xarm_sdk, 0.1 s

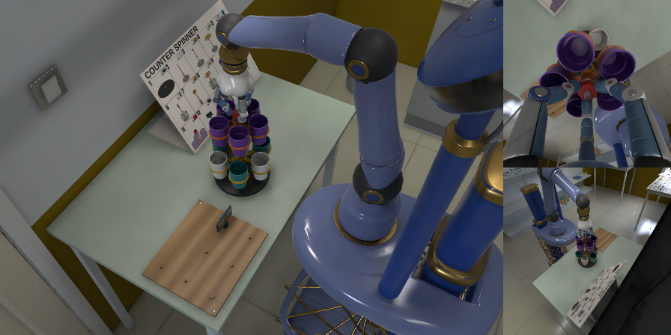R 453 -28 269, 1 0 -100, -93 -36 -1, 24, tips 0 -19 146, 18 10 146, -18 10 146. Base. Camera -34 688 1156, 32 -52 -79, -86 -50 -2
arm.set_servo_cartesian([452.6, -28.1, 268.8, -179.7, 0.0, -69.0])
arm.set_gripper_position(144)
arm.move_thumb(0.0, -19.4, 146.3)
arm.move_index(17.6, 10.4, 146.1)
arm.move_middle(-17.7, 9.9, 146.3)
base.move(0.0, 0.0, 0.0)

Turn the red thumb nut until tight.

arm.set_servo_cartesian([452.2, -28.2, 270.1, -179.7, -0.1, -68.9])
arm.set_gripper_position(58)
arm.move_thumb(0.0, -13.4, 143.3)
arm.move_index(9.6, 5.9, 142.1)
arm.move_middle(-9.6, 5.9, 142.3)
base.move(0.0, -0.1, 0.0)
